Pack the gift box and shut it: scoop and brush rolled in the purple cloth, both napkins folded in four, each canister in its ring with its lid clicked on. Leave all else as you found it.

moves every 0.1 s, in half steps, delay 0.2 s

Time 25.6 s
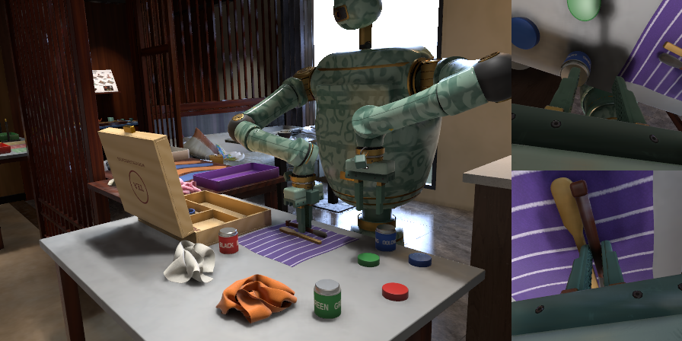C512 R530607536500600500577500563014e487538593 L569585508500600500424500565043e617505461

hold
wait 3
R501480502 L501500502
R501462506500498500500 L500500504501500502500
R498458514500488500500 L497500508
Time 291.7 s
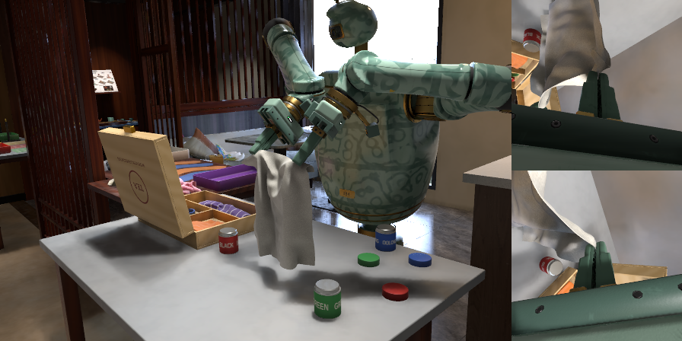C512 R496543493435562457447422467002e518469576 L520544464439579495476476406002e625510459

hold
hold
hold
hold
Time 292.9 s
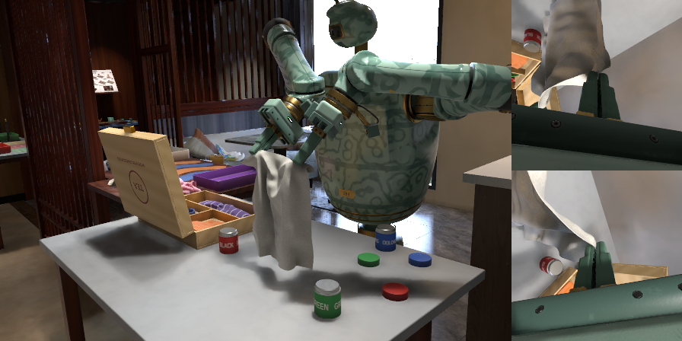C512 R496543493435562457447422467002e518469575 L520544464439579495476476406002e625511459

hold
hold
hold
hold
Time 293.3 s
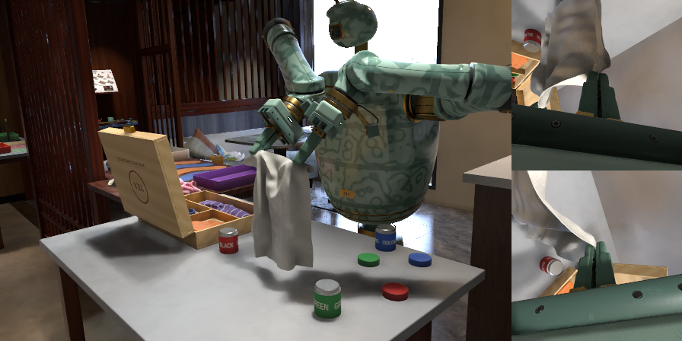C512 R496543493435562457447422467002e518469575 L520544464439579495476476406002e625511459

hold
hold
hold
hold
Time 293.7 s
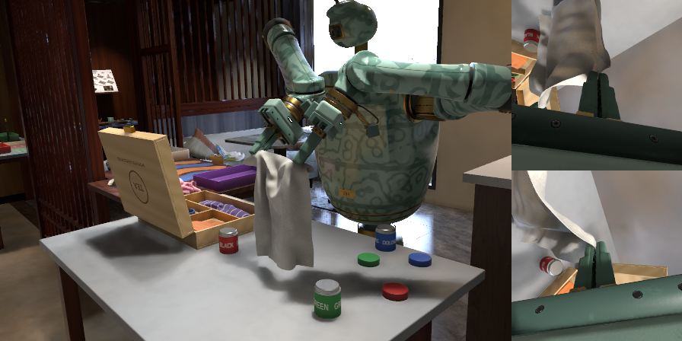C512 R496543493435562457447422467002e518469575 L520544464439579495476476406002e625511459

hold
hold
hold
hold
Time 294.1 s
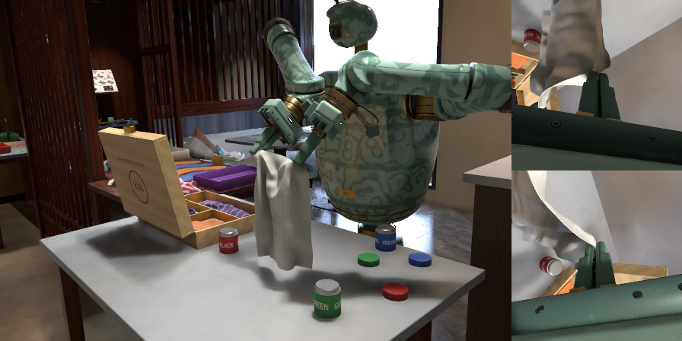C512 R496543493435562457447422467002e518469575 L520544464439579495476476406002e625511459

hold
hold
hold
hold
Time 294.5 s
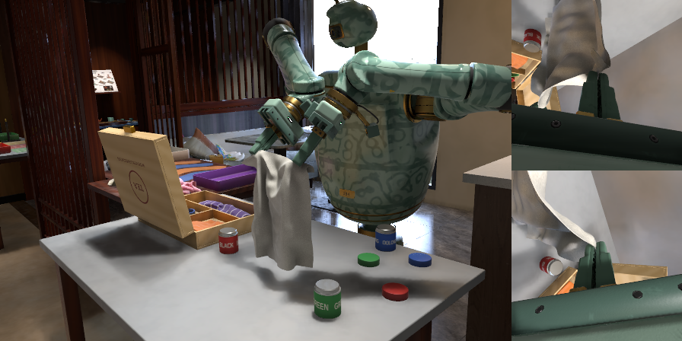C512 R496543493435562457447422467002e518469575 L520544464439579495476476406002e625511459

hold
hold
hold
hold
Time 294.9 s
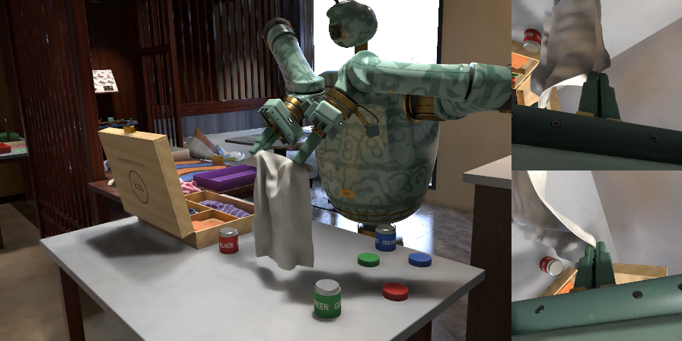C512 R496543493435562457447422467002e518469575 L520544464439579495476476406002e625511459

hold
hold
hold
R500500504
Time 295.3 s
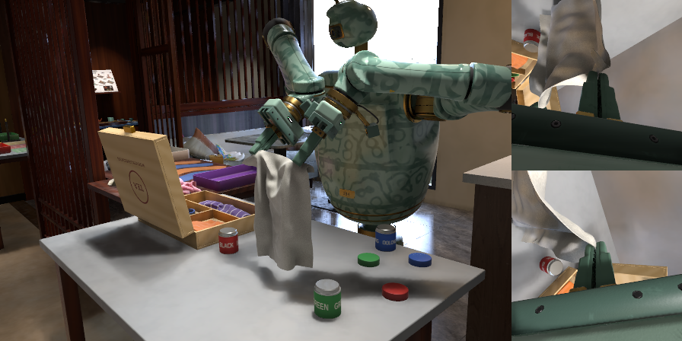C512 R496543493435562457447422467002e518469575 L520544464439579495476476406002e625511459

R499500507500502500500 L502500504497502499500
R497502512e486502507 L503502505
R496502515497502499500e480502509 L503502505495502498500
R497504517497502499500e486498509 L503502505495502498500
R499502516497502499500 L503500505495504498500
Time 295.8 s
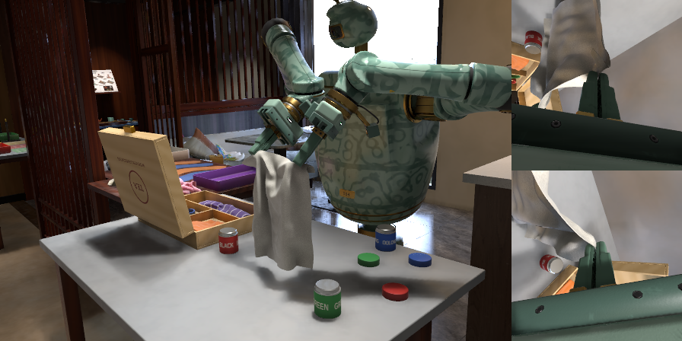C512 R496543494434563458446422468002e517469576 L521544465439579495475475407002e625511459

R500502513499502498500 L503502505
R498502510500502500500 L503502505
hold
hold
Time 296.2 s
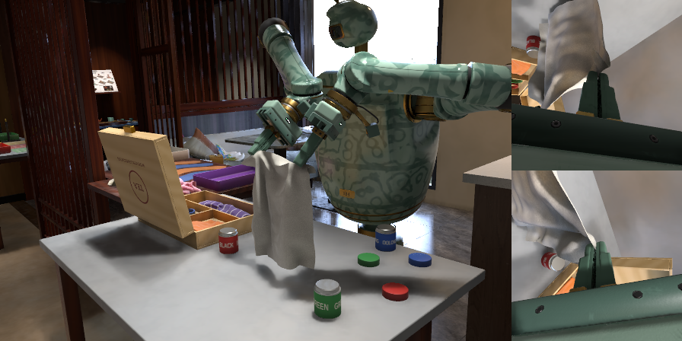C512 R495544498435563458445422470002e515468578 L521545466440580494472472408002e624510459

hold
hold
hold
hold
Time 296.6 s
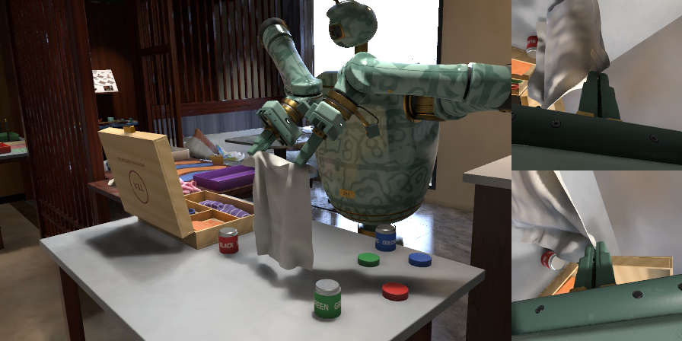C512 R495544498434562458445422470002e515468578 L521545466440580494472472408002e625510459

hold
hold
hold
hold
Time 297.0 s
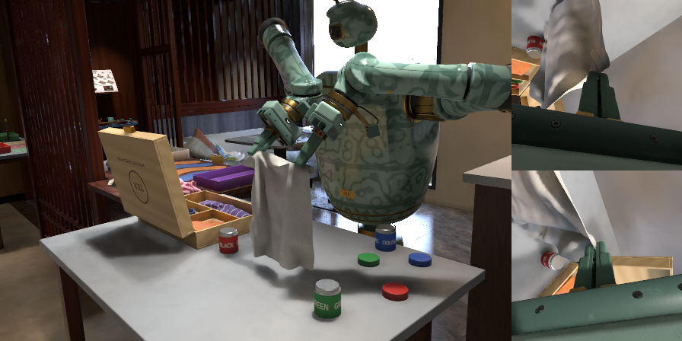C512 R495544498434562458445422470002e515468578 L521545466440580494472472408002e625510459

hold
hold
hold
hold
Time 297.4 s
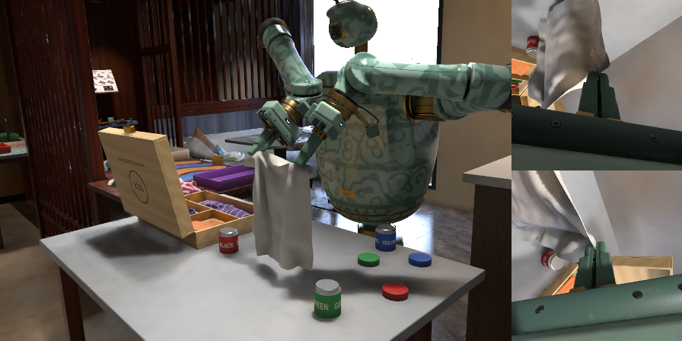C512 R495544498434562458445422470002e515468578 L521545466440580494472472408002e625510459

hold
hold
hold
hold
